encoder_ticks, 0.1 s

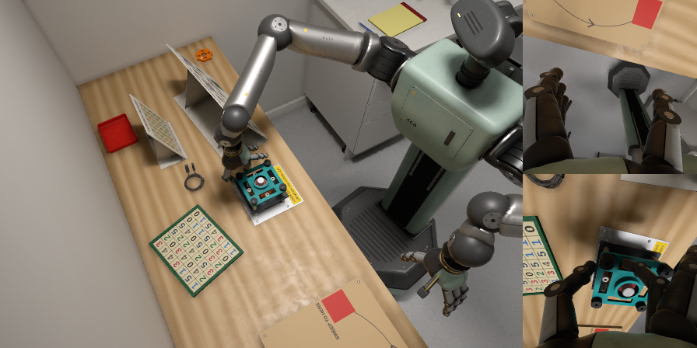R joints 115 41 -125 85 -76 22 -58, 577 -333 124, -6 0 -100, -99 -14 6, 38, tips 0 -30 145, 23 103 129, 0 26 147, -23 103 129. L joints 151 47 -132 120 -78 36 -118, 439 282 278, 0 0 -100, 0 -100 0, 126, tips 0 76 145, 23 -74 147, 0 -74 147, -23 -74 147. Torso joints 698. Base. Camera 888 263 1222, -29 -43 -86, -80 61 -4
3357,2511,623,3012,1180,2300,1386,38,0,-30,145,23,103,129,0,26,147,-23,103,129,3763,2585,548,3413,1162,2457,705,126,0,76,145,23,-74,147,0,-74,147,-23,-74,147,698,0,0,2048

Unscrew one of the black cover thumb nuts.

3351,2525,638,3011,1182,2303,1711,36,0,-28,145,23,103,129,0,26,146,-23,103,129,3763,2585,548,3413,1162,2458,704,126,0,76,145,23,-74,147,0,-74,147,-23,-74,147,697,0,0,2048
